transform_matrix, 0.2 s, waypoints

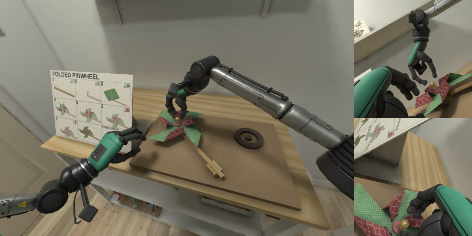R 587 166 116, 0 1 -100, 47 88 1, 29, tips 14 25 124, 23 69 125, 6 69 125, -10 41 63, -22 40 57. L 425 250 104, 74 -30 -61, -56 23 -79, 30, tips 15 -24 124, 24 -69 125, 6 -69 125, -10 -40 66, -21 -39 59. Base. Head 17 26. Camera 198 27 438, 72 26 -64, 28 -96 -7
right matrix: -0.882 0.472 -0.002 0.587 0.472 0.882 0.010 0.166 0.006 0.008 -1.000 0.116; gripper: 0.029; thumb: 0.014 0.025 0.124; index: 0.023 0.069 0.125; middle: 0.006 0.069 0.125; ring: -0.010 0.041 0.063; little: -0.022 0.040 0.057
left matrix: -0.372 -0.563 0.738 0.425 -0.928 0.226 -0.296 0.250 0.000 -0.795 -0.607 0.104; gripper: 0.030; thumb: 0.015 -0.024 0.124; index: 0.024 -0.069 0.125; middle: 0.006 -0.069 0.125; ring: -0.010 -0.040 0.066; little: -0.021 -0.039 0.059
base: 0.000 0.000 0.000
head: 0.297 0.454

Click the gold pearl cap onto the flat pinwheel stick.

right matrix: -0.882 0.472 -0.002 0.588 0.472 0.882 0.009 0.145 0.006 0.007 -1.000 0.142; thumb: 0.015 0.025 0.124; ring: -0.010 0.041 0.065; little: -0.021 0.039 0.059
left matrix: -0.372 -0.563 0.738 0.425 -0.928 0.226 -0.296 0.249 0.000 -0.795 -0.607 0.103; middle: 0.006 -0.070 0.125; ring: -0.010 -0.041 0.066
